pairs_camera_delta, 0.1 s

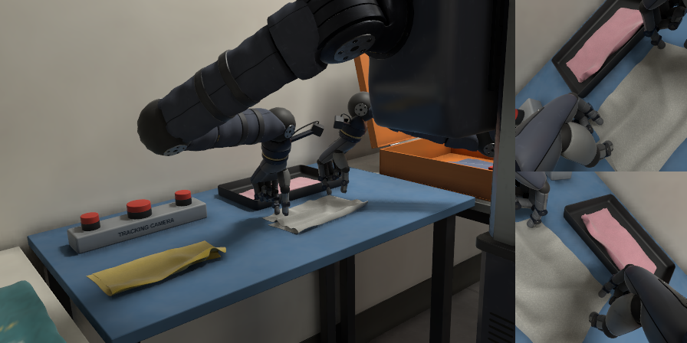R 205 44 1340, 19 98 7, -78 11 62, 14, tips 15 29 125, 14 72 126, 7 43 74, -10 40 66, -22 39 60. L 57 89 1214, 19 98 6, 37 -1 -93, 16, tips 15 -29 124, 14 -75 127, 6 -44 74, -10 -40 66, -21 -39 60. Base. Camera 441, -6 -96 -26

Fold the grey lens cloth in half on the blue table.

R: position x=+9 y=-13 z=-20 rotation rx=+0.0 ry=+0.0 rz=-0.1 grip=+14 thumb thumb_x=+0 thumb_y=-11 thumb_z=+0 index index_x=+1 index_y=+5 index_z=-1 middle middle_x=+0 middle_y=+0 middle_z=+0 ring ring_x=+0 ring_y=+0 ring_z=+0 little little_x=+0 little_y=+0 little_z=+0 | L: position x=+11 y=-14 z=-16 rotation rx=-0.1 ry=+0.0 rz=+0.0 grip=+14 thumb thumb_x=+0 thumb_y=+11 thumb_z=+0 index index_x=+1 index_y=-4 index_z=-1 middle middle_x=+0 middle_y=+0 middle_z=+0 ring ring_x=+0 ring_y=+0 ring_z=+0 little little_x=+0 little_y=+0 little_z=+0 | base forward=+0 left=+0 turn_left=+0.0
